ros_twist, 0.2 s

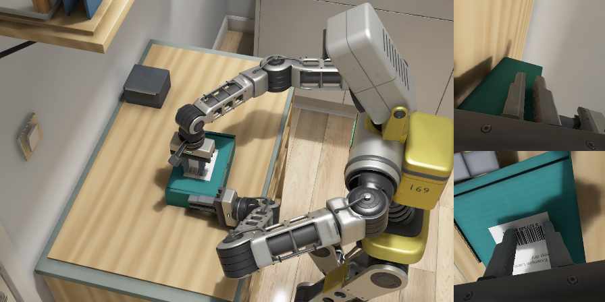R 512 54 96, 0 -1 -100, 100 -1 0, 34. L 487 140 67, 99 -1 -14, 14 0 99, 12. Base. Camera 146 1031 1452, 17 -61 -78, -96 -27 0

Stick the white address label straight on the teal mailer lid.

right_twist: {linear: {x: -0.040, y: 0.030, z: -0.005}, angular: {x: 0.00, y: 0.01, z: 0.22}}
right_gripper: {position: 0.034}
left_twist: {linear: {x: 0.000, y: 0.000, z: 0.000}, angular: {x: 0.00, y: 0.00, z: 0.00}}
left_gripper: {position: 0.012}
cmd_vel: {linear: {x: 0.000, y: 0.000}, angular: {z: 0.00}}
